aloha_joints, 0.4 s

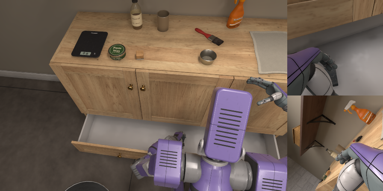R joints 82 50 14 125 -66 55 -105, 482 -157 820, -19 98 9, 98 18 12, 96, tips 15 -12 123, 21 106 124, 4 106 125, -13 107 122. L joints 50 30 -43 90 -157 32 -137, 493 78 94, -10 -41 -91, -99 9 7, 75, tips 15 -4 125, 24 -91 126, 6 -96 126, -10 -41 65. Torso joints 9. Camera -69 199 1547, 54 14 -83, 15 -99 -6
[0.867, 0.529, -0.743, 1.565, -2.740, 0.553, -2.396, 0.78, 0.015, -0.004, 0.125, 0.024, -0.091, 0.126, 0.006, -0.096, 0.126, -0.010, -0.041, 0.065, 1.432, 0.877, 0.239, 2.190, -1.155, 0.968, -1.833, 1.00, 0.015, -0.012, 0.123, 0.021, 0.106, 0.124, 0.004, 0.106, 0.125, -0.013, 0.107, 0.122, 0.009]

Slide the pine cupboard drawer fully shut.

[0.632, 0.659, -0.561, 2.002, -2.849, 0.699, -2.232, 0.51, 0.015, -0.015, 0.124, 0.024, -0.078, 0.125, 0.006, -0.076, 0.125, -0.010, -0.041, 0.066, 1.433, 0.878, 0.239, 2.190, -1.155, 0.967, -1.832, 1.00, 0.015, -0.012, 0.123, 0.021, 0.106, 0.124, 0.004, 0.106, 0.125, -0.013, 0.107, 0.122, 0.008]
